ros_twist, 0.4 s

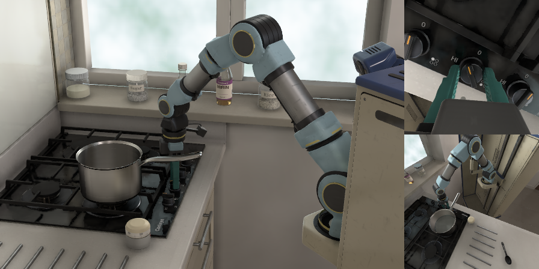R 303 -654 27, 1 0 -100, -39 -92 0, 32. Camera 1113 656 854, -52 -75 -40, -82 57 0

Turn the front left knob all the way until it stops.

twist: {linear: {x: -0.001, y: -0.001, z: 0.000}, angular: {x: -0.02, y: 0.02, z: 2.01}}
gripper: {position: 0.000}
